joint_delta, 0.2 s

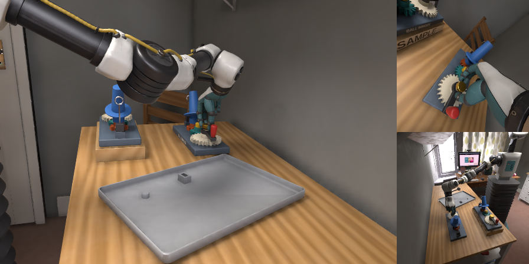R joints 26 56 64 75 -69 -47, 476 -597 84, 2 -3 -100, 93 37 1, 32, tips 15 24 125, 24 70 126, 6 71 125, -10 40 66, -21 39 59. Torso joints 334. Base. Camera -493 -558 354, 96 -1 -29, 0 -100 4

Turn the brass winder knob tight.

R500500500499500501476t500512500i500487500m500488500r500500499l500500500 B500500500
